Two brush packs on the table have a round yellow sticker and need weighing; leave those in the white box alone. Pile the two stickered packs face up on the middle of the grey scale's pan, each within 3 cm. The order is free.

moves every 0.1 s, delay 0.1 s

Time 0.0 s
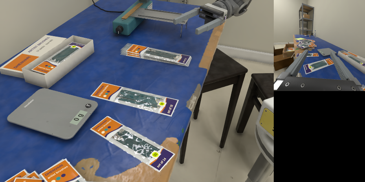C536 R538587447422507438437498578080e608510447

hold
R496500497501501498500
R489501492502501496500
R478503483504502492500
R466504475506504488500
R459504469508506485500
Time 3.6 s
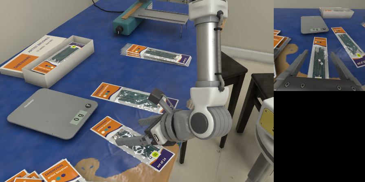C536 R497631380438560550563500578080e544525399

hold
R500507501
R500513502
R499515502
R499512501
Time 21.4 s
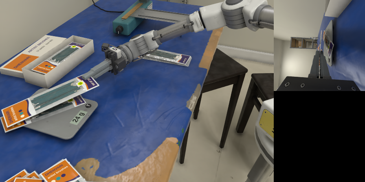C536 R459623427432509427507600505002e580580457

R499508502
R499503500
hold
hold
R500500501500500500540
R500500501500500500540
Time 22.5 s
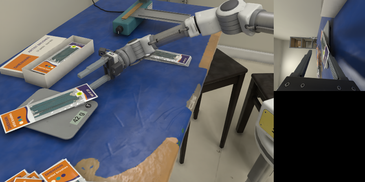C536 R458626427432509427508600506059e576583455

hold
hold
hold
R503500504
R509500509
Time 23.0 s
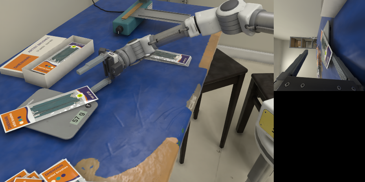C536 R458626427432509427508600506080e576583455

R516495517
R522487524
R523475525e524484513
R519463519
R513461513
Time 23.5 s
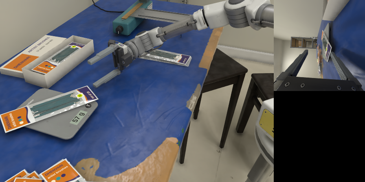C536 R467621436432509427508600506080e584579460

R508471508
R504482504
hold
R500498500
hold
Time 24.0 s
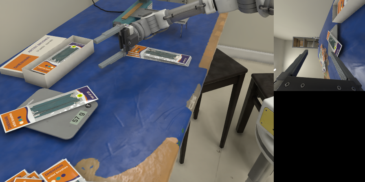C536 R471607440432509427508600506080e589569463

hold
hold
hold
hold
hold
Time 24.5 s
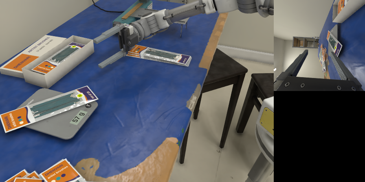C536 R471607440432509427508600506080e589569463

hold
hold
hold
hold
hold
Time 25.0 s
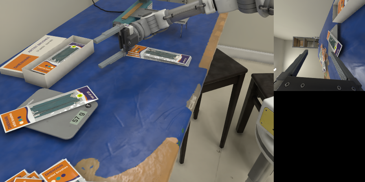C536 R471607440432509427508600506080e589569463

done
